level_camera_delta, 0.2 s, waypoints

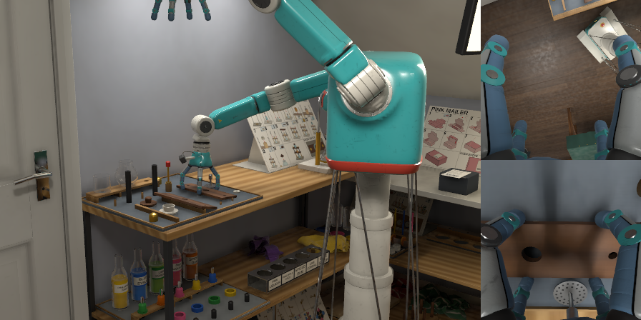R -140 609 2095, -7 100 -7, -6 7 100, 102, tips 0 -56 124, 54 0 124, 0 60 123, -58 0 123. L -154 29 1689, 0 100 0, 24 0 97, 126, tips 0 73 123, 73 0 123, 0 -73 123, -73 0 123. Base. Camera 1493, 0 24 97, 100 0 0

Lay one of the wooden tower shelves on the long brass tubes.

R499502499499500501484t500513500i477500498m500473500r526500500 L499500500500500500500m500500500 B500500500
